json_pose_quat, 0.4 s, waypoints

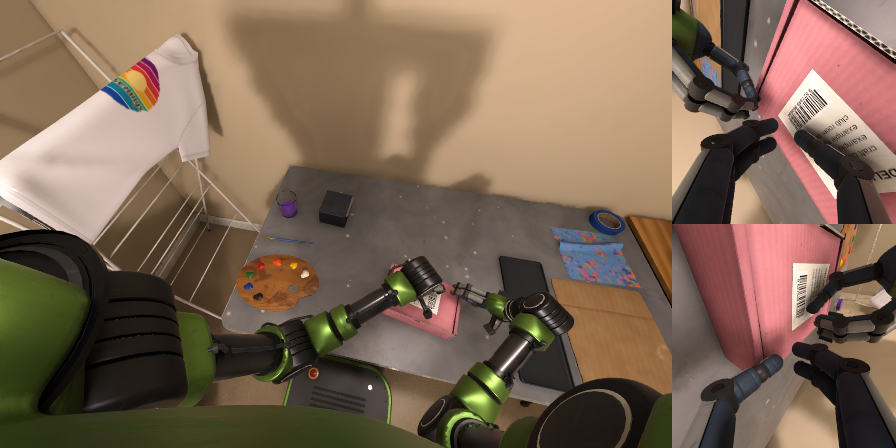R 434 -309 855, 40 72 -56, 2 61 80, 10, tips 0 -10 143, 12 17 147, -12 17 146. L 423 -224 862, 34 -62 -71, -24 67 -70, 18, tips 0 20 146, 12 -15 146, -12 -15 146. Base. Camera 95 18 1636, 55 11 -83, 21 -98 0
{"right": {"position": [0.434, -0.309, 0.855], "rotation": [0.177, 0.101, 0.878, 0.433], "gripper": 0.010, "thumb": [0.000, -0.010, 0.143], "index": [0.012, 0.017, 0.147], "middle": [-0.012, 0.017, 0.146]}, "left": {"position": [0.423, -0.224, 0.862], "rotation": [0.116, -0.181, 0.906, -0.365], "gripper": 0.018, "thumb": [0.000, 0.020, 0.146], "index": [0.012, -0.015, 0.146], "middle": [-0.012, -0.015, 0.146]}, "base": [0.000, 0.000, 0.000]}

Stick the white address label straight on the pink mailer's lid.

{"right": {"position": [0.436, -0.306, 0.846], "rotation": [0.175, 0.102, 0.875, 0.440], "gripper": 0.043, "thumb": [0.000, -0.043, 0.149], "middle": [-0.012, 0.018, 0.146]}, "left": {"position": [0.397, -0.252, 0.851], "rotation": [0.111, -0.181, 0.906, -0.366], "gripper": 0.036, "thumb": [0.000, 0.037, 0.150]}}
